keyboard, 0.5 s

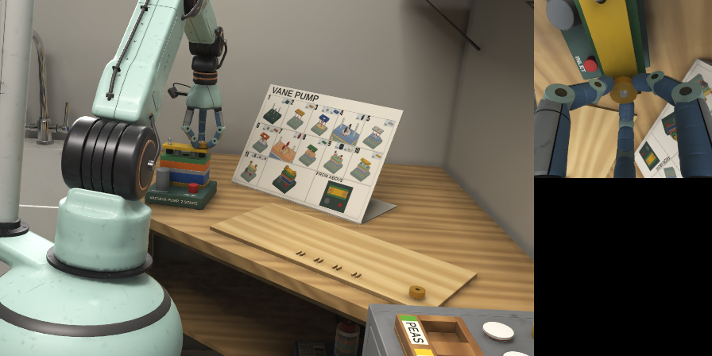R -135 408 1530, 0 100 0, 79 0 61, 23, tips 0 -19 147, 19 8 145, -14 13 146. Base. Camera 558, 2 31 95, 100 -7 0

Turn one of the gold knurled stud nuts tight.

> e43 x15 index -1 3 0 middle -1 -2 0
